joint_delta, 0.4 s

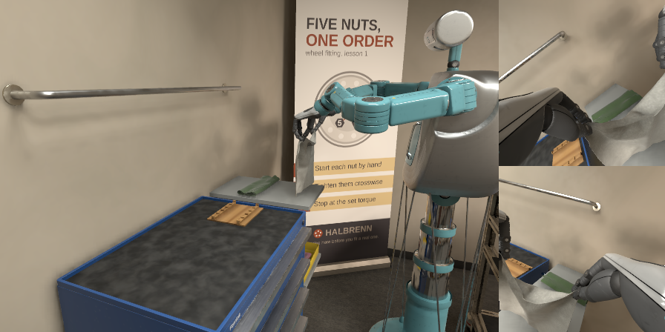R joints 95 37 -98 109 44 -50 99, 531 -39 1227, 14 47 -87, 99 1 17, 0, tips 14 44 125, 22 50 125, 7 52 127. L joints 79 47 -73 114 45 -74 70, 530 162 1228, 17 -14 -98, -98 -1 -17, 0, tips 16 -40 125, 23 -52 126, 4 -44 123. Torso joints 491. Base. Camera 181 1424 1439, 40 -88 -24, -91 -42 -1

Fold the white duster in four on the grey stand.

Rt504529487i496480490m498488493 Lt503471487i496522490m501504498 B500500500
